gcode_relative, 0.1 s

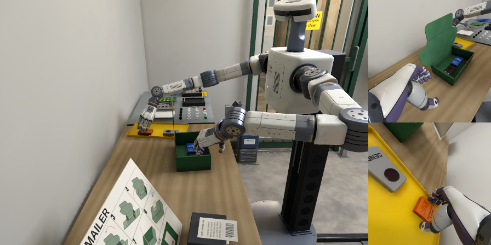R 765 -241 882, 33 -9 -94, 25 97 0, 63, tips 15 8 125, 21 85 126, 4 86 126, -12 86 122, -27 88 110. L 486 291 1032, -20 -37 -91, -87 49 -1, 54, tips 15 -12 124, 21 -82 126, 4 -82 126, -13 -82 121, -28 -84 109. Base. Camera 660 1113 1528, -8 -91 -42, -99 10 -3

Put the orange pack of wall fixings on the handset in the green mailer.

T1 G91 G1 X0.6 Y0.5 Z-1.9 A0.0 B0.0 C0.0 S63.2
T2 G91 G1 X0.0 Y0.0 Z0.0 A0.0 B0.0 C0.0 S54.5
